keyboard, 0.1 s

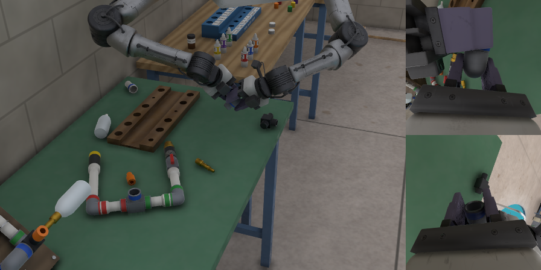R 69 771 1475, 53 73 43, 73 -65 20, 34. L 80 777 1425, -77 56 31, 62 76 19, 34. Base. Camera 1730, -1 53 84, 100 3 0

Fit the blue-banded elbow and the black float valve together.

R> z19 L> x34
